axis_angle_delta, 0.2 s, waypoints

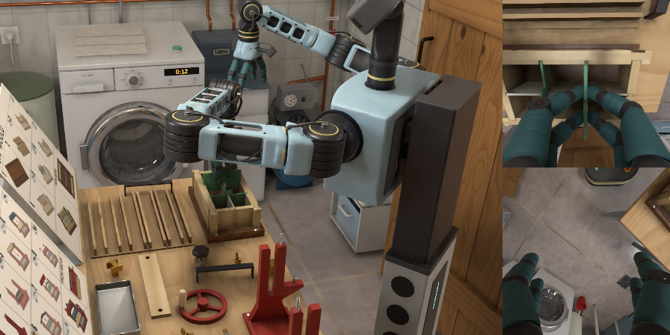R 538 -206 229, 0 0 -100, 0 100 0, 112, tips 19 -66 131, 19 66 131, -19 66 131, -19 -66 131. L 415 89 103, -2 2 -100, 74 -67 -3, 0, tips 19 6 130, 19 -8 131, -19 -7 131, -19 6 131. Base. Camera -449 1347 955, 46 -75 -48, -84 -54 4

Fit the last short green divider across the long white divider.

right position: 0.0 0.0 0.0
left position: 0.0 0.0 -0.7; thumb: 0.0 -2.1 -1.2; index: 0.0 3.1 -2.1; middle: 0.0 3.2 -2.2; ring: 0.0 -3.0 -2.1
base: 0.0 0.0 0.0
